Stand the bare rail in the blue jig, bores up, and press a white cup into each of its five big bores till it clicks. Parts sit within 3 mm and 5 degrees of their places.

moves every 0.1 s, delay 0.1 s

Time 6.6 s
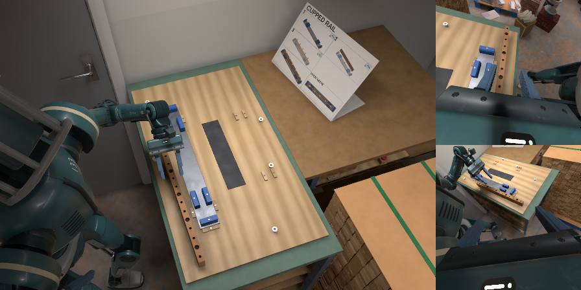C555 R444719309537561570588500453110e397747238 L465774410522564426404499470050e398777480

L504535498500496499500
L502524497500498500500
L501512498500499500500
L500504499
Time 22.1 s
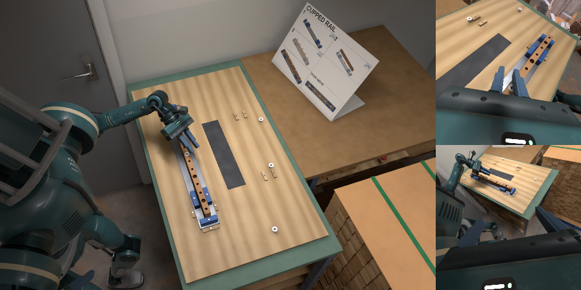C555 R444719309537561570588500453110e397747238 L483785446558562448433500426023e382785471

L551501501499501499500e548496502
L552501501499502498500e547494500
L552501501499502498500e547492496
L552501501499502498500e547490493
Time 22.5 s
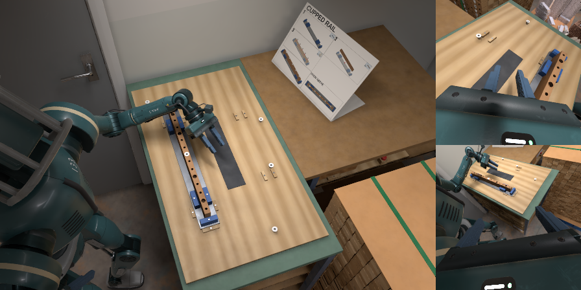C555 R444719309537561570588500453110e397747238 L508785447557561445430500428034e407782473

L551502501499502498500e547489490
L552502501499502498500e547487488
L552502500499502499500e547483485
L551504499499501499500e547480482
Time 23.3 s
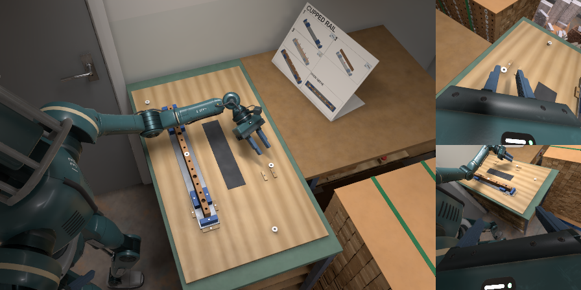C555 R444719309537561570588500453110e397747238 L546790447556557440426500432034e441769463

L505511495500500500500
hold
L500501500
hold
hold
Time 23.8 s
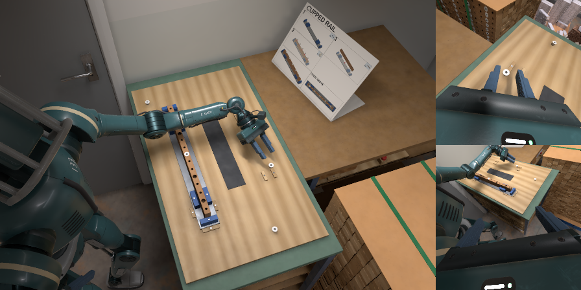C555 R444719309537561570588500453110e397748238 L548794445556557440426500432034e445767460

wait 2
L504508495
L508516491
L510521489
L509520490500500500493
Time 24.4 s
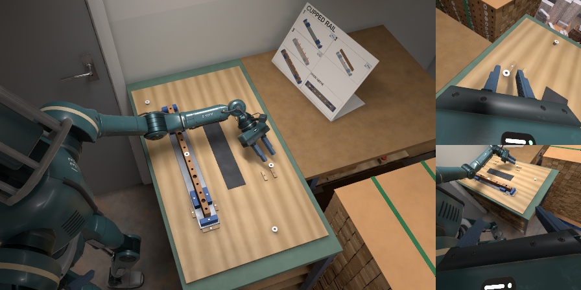C555 R444719309537561570588500453110e397748238 L549797443556557439426500432034e446767458

L506516493
L503511496
hold
hold
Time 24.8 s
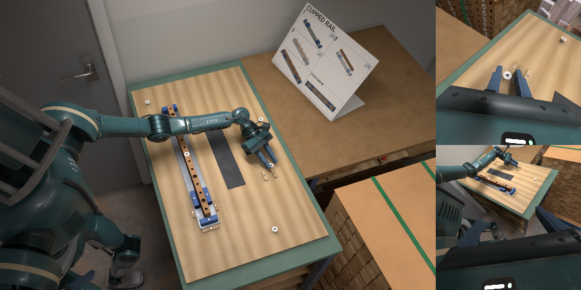C555 R444719309537561570588500453110e397748238 L552804440556557439426500432027e449765454

hold
L500501500501500500483
hold
L500500500500500500500
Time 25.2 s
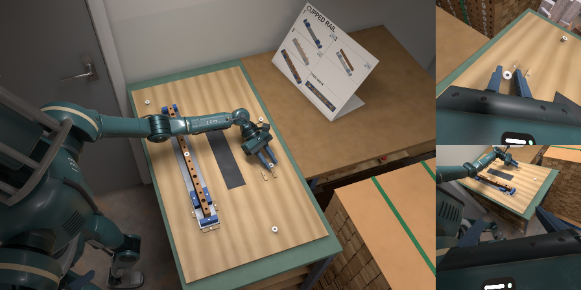C555 R444719309537561570588500453110e397748238 L552804440556557440426500432024e449765454

hold
hold
hold
L500490500
L499480500
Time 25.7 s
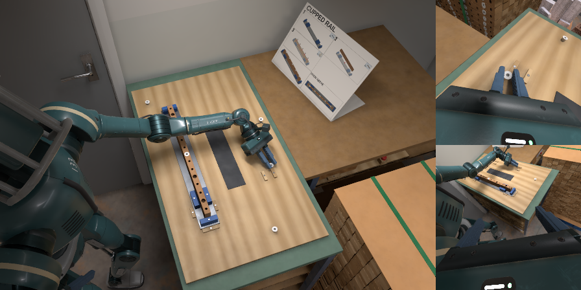C555 R444719309537561570588500453110e397748238 L552804440556557440426500432017e449765454

L492471499
L481468496e479519511
L467476491
L456487488
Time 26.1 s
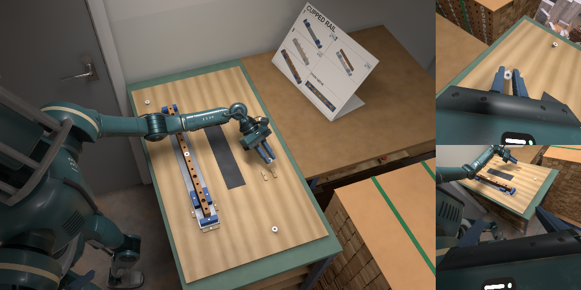C555 R444719309537561570588500453110e397747238 L547792439556557440427501432017e441772459

L451493486
L451494487e458523511
L451495486e459519508
L451495486e459516508
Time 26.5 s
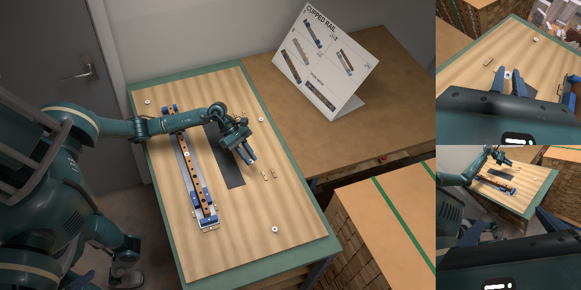C555 R444719309537561570588500453110e397747238 L527789433556557440427501432017e422782464

L451494487e460513508
L451495487
L451495487
L452495487
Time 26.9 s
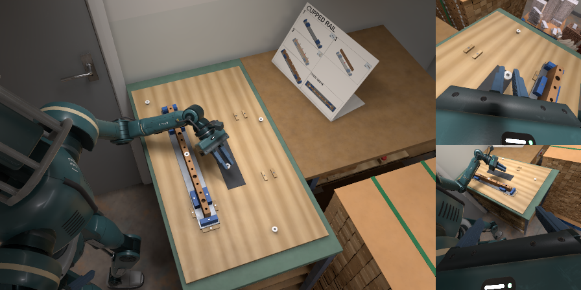C555 R444719309537561570588500453110e397747238 L506786427556557440427501432017e405787467

L454496487e461506500
L458499488
L470504492
L482508496
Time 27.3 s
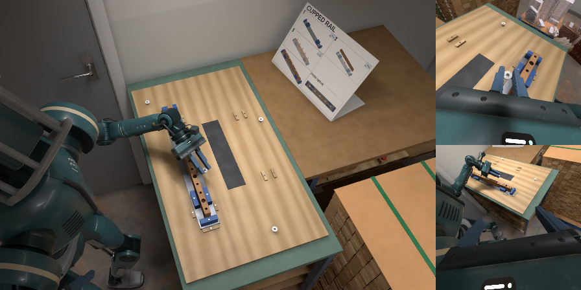C555 R444719309537561570588500453110e397747238 L487785422556557440427500432017e390789467

L492507498
hold
hold
hold
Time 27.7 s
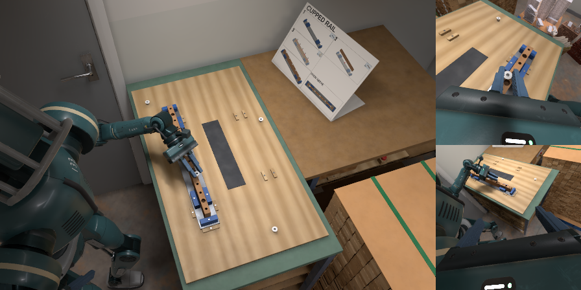C555 R444719309537561570588500453110e397747238 L484787421556557440427500432017e387789466

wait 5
L496503502
L492505503
L494506502
L498506501
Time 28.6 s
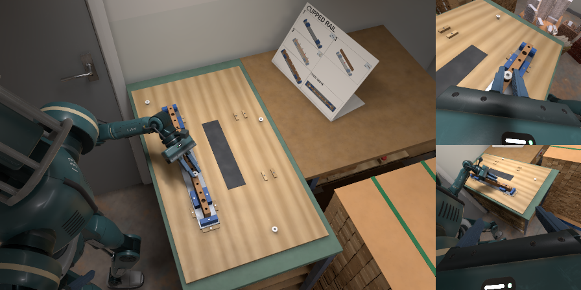C555 R444719309537561570588500453110e397748238 L482789422556557440427500432017e384789466

L500507500
L500507500
L500505500
L500503500500500500510
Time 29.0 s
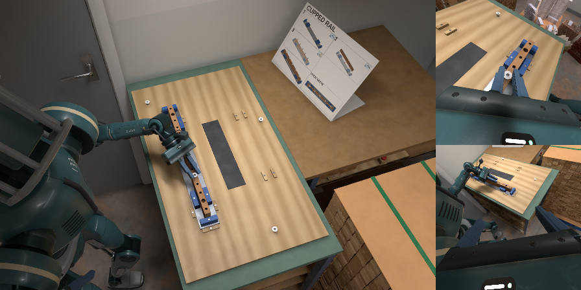C555 R444719309537561570588500453110e397748238 L482791422556557440427500432017e383789465

L500501500500500500508
hold
hold
L500499500
L499495501
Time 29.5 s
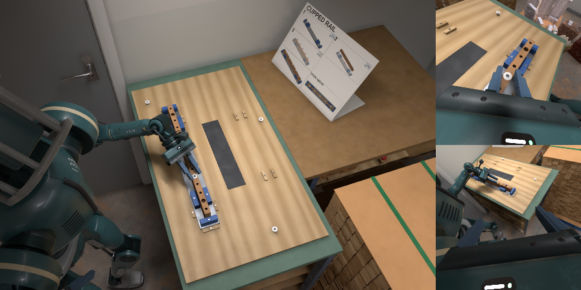C555 R444719309537561570588500453110e397747238 L482792422556557440427500432025e383789465

L499491501
L499493501
L500497500
hold
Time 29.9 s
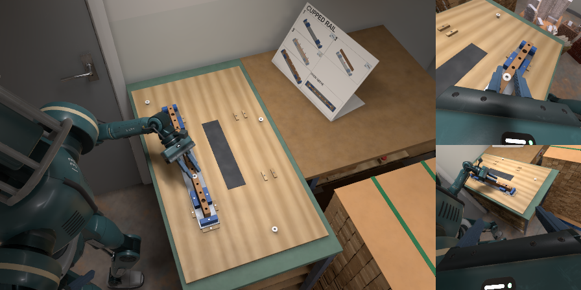C555 R444719309537561570588500453110e397747238 L482789422556557440427500432025e383789466

L500500500500500500475
hold
hold
hold
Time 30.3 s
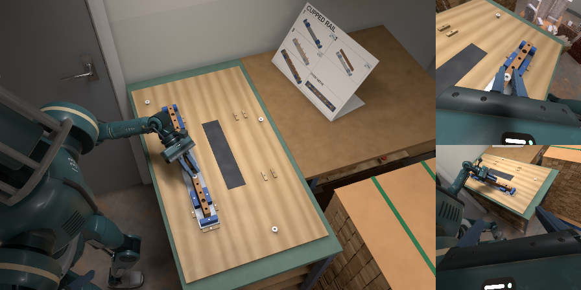C555 R444719309537561570588500453110e397747238 L482789422556557440427500432011e383789466

hold
hold
L500501500
L500505500
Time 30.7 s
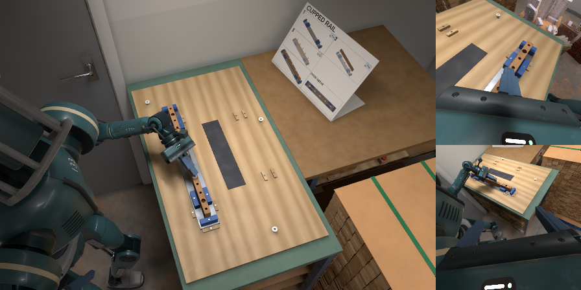C555 R444719309537561570588500453110e397747238 L482789422556557440427500432000e383789466

L500509500
L500511500
L500510500
L500511500
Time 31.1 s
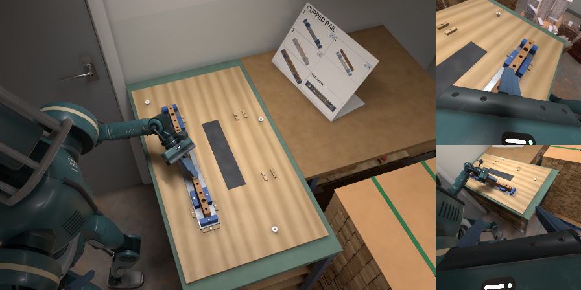C555 R444719309537561570588500453110e397747238 L482791422557556439427501432000e382789465

L500513501
L499513501
hold
hold
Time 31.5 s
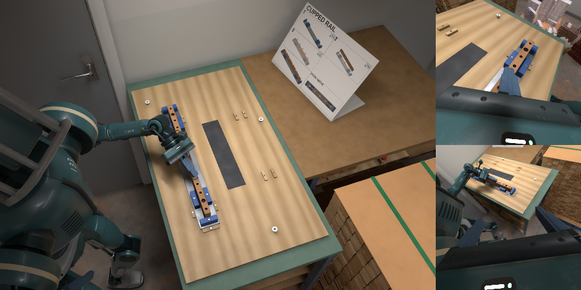C555 R443719309537561570588500453110e397748238 L482792422558554439427501432000e381789464

L500513500
L500511500
L500502500e506501500
L503490498502500503534
L516481491501502502500
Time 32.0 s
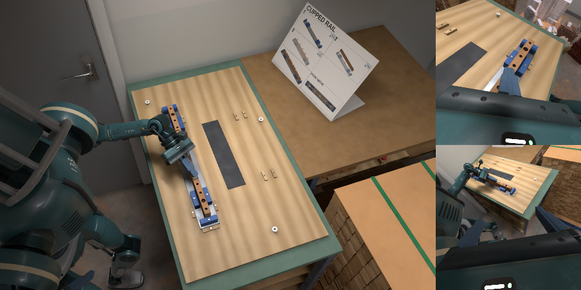C555 R444719309537561570588500453110e397748238 L482792422556556439427500432000e381789464

L529478483501504501500
L539487477500504500500
L544497475500505500500e552500486
L545501474500506500500
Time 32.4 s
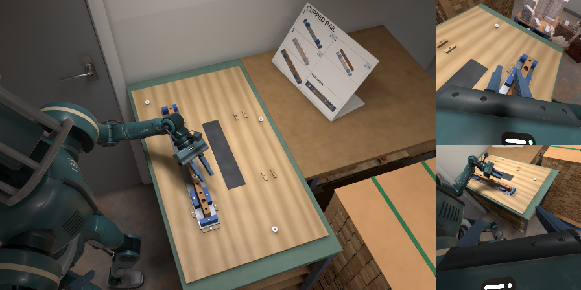C555 R444719309537561570588500453110e397747238 L495785414553557437423500436032e399789466

L545501473500506500500
L545502473500505499500
L545502473499506499500
L545502473499506500500e544488473
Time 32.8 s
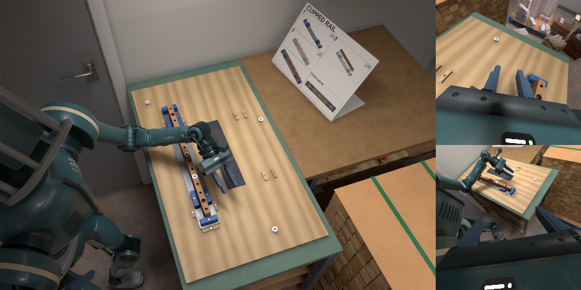C555 R444719309537561570588500453110e397747238 L517786402546557432417500444034e425786456

L546501473500506500500e544484471
L546502472500505499500e542480470
L545504473500505499500e539477470
L540510473500504500500
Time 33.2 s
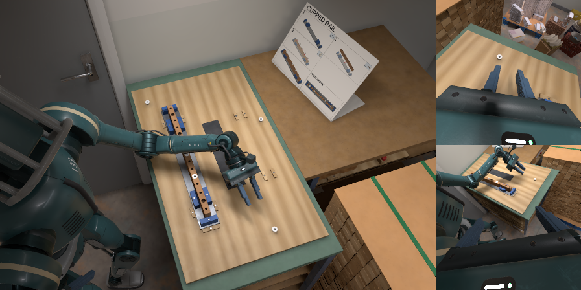C555 R444719309537561570588500453110e397747238 L536786391540557428413500451034e443777444

L535515474500504500500
L524517480
L512517487
L504512494
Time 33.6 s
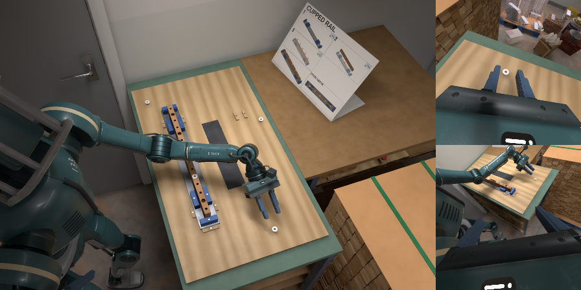C555 R444719309537561570588500453110e397747238 L547793383537557426411500455034e452769435

hold
hold
hold
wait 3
L502508495
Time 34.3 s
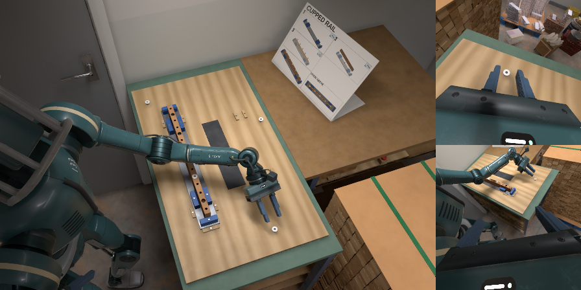C555 R444719309537561570588500453110e397747238 L547794382537557427411500455034e452770435

L504515489499501500500
L505519486
L505519488500500500493
L503516492
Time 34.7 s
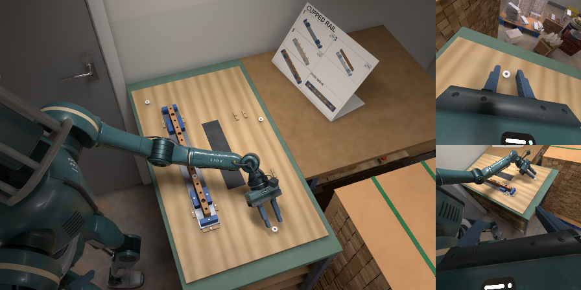C555 R444719309537561570588500453110e397747238 L549800378537556426410500456034e454767430

L502511496
L501505499
L501502500
hold
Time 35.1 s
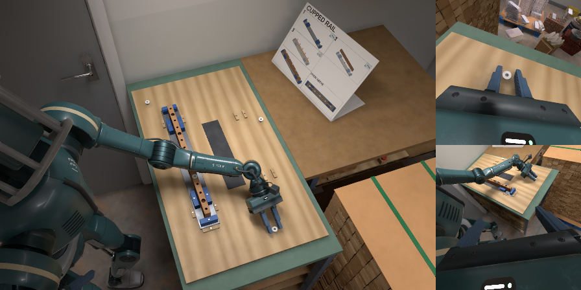C555 R444719309537561570588500453110e397747238 L549804376537556426411500455027e455767428

L500500500500500500483
hold
hold
hold
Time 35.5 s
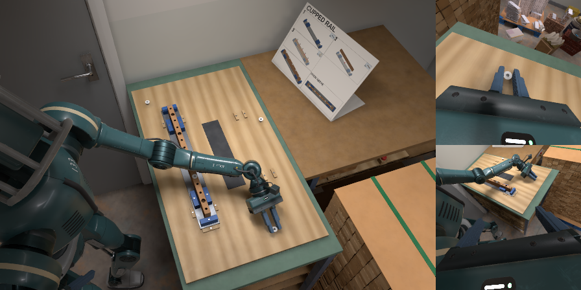C555 R444719309537561570588500453110e397747238 L550804376537556426411500455017e455767428

hold
hold
L500490500
L499479501
L491469504
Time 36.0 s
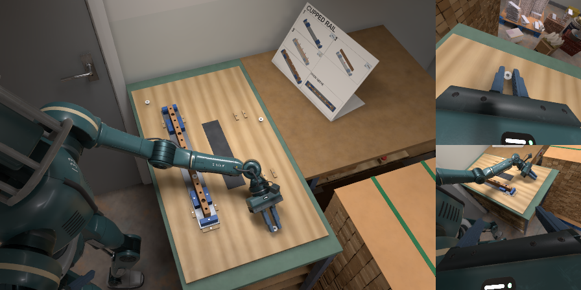C555 R444719309537561570588500453110e397747238 L550801377537556426411500455017e455767429

L480468507500501500500e485517517
L466476512e476526522
L457486515e468530526
L451493517499502500500e465529528
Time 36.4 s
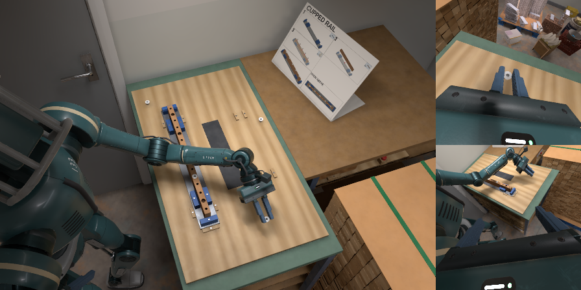C555 R444719309537561570588500453110e397748238 L537790381537557426411500455017e445777439

L451494517e465524527
L451494517500502500500e465519526
L451494517e465515524
L452494518e464513524
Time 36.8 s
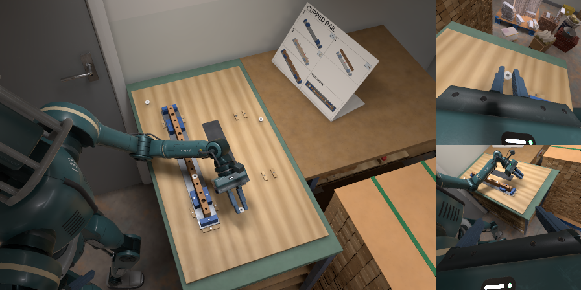C555 R444719309537561570588500453110e397747238 L518787387536556426410501457017e433784447

L452494517e464510523
L454495516500502501500e464507522
L458497515e466505519
L469503512
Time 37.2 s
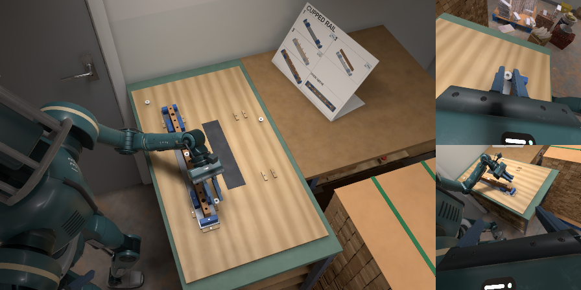C555 R444719309537561570588500453110e397748238 L498785394535557425409500458017e418789456

L481508507
L492507503
hold
hold
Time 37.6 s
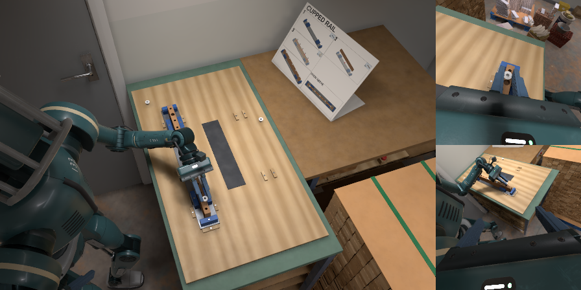C555 R444719309537561570588500453110e397748238 L491787396534557425409500458017e409790460

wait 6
L497502503
L494503505
L495505504
L498506501
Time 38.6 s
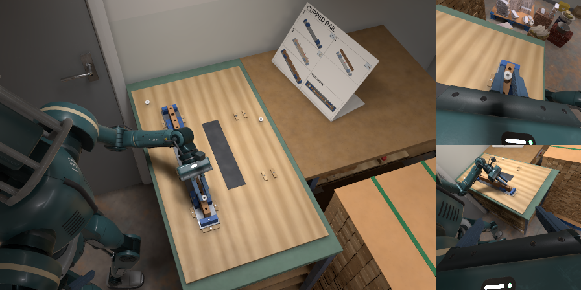C555 R444719309537561570588500453110e397748238 L490788398535556425409500458017e406790461

L500507500
L500507500
L500506500
L500504500500500500510
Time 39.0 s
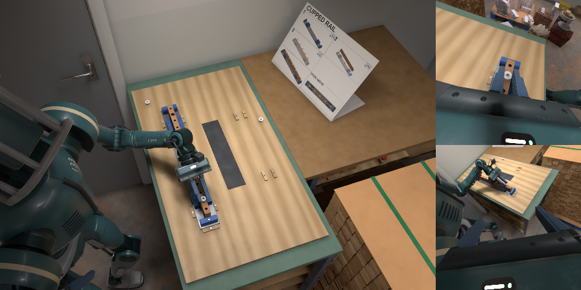C555 R444719309537561570588500453110e397748238 L490790398535556425409500458017e405790461

L500502500500500499508
hold
hold
L500499500
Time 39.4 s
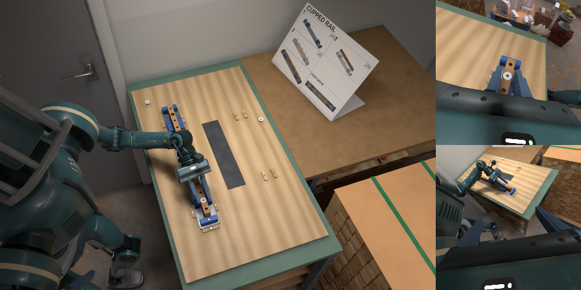C555 R444719309537561570588500453110e397748238 L489791398535556425409501458027e405790461

L500495501
L499492501500500500475
L500494501
hold
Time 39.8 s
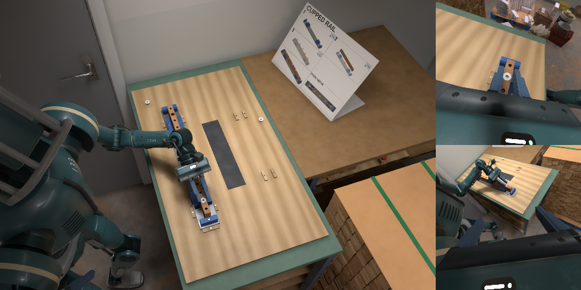C555 R444719309537561570588500453110e397748238 L489789398535556425409501458012e405790462

hold
hold
L500504500
L500508500
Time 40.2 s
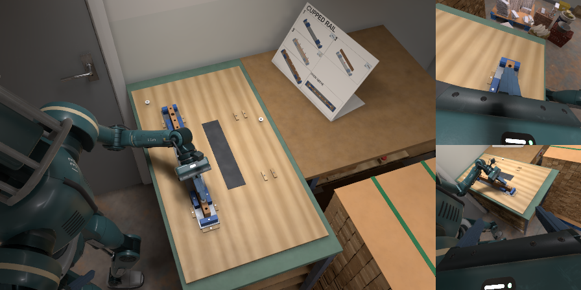C555 R444719309537561570588500453110e397748238 L489789398535556425409501458000e406790462

L499511500
L500510500
L499511500
L499513500
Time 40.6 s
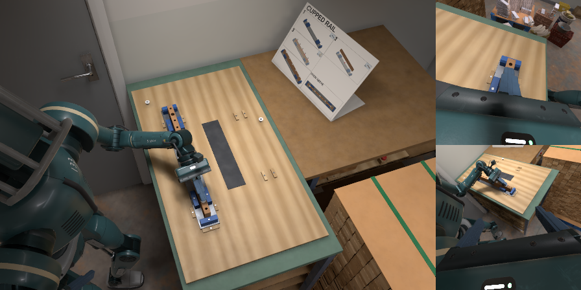C555 R443719309537561570588500453110e397748238 L490791398536555425409501458000e404790461

hold
L499512501
hold
hold
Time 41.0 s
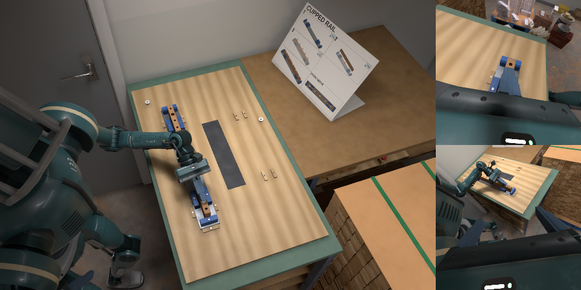C555 R443719309537561570588500453110e397748238 L489792398536554424409502458000e403791461

L500500501e505500499
L502488505502500503534e510497502
L510479519501495501500e511494507
L518478535501491500500e507491512
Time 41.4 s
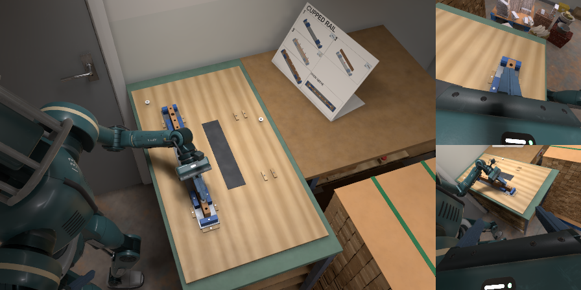C555 R444719309537561570588500453110e397748238 L491787402537556426410501456008e406790462

L522488546500488500500e503491513
L526496551500486500500e499492512
L527501553500485500500e498494510
L526501553500485500500e500494508
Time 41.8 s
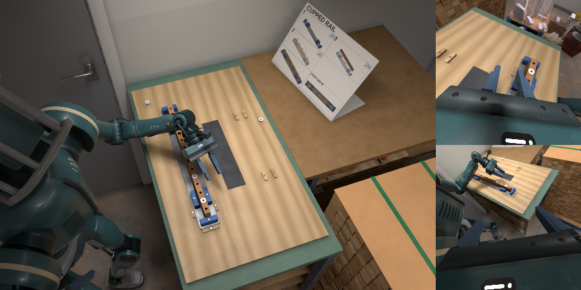C555 R444719309537561570588500453110e397747238 L501784422551556434421500439034e406786467

L526501553500484500500e501495507
L527500554500483500500e503495506
L527501554500482500500e505495505
L527501553500482499500e507495505
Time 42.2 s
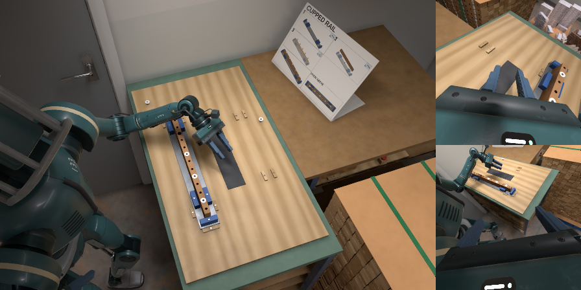C555 R444719309537561570588500453110e397748238 L512785445565556448438500422034e408784470

L527501553501482499500e509494504
L527501554501482500500e512493504
L526501554500483500500e514492504
L526501554500484500500e517491504
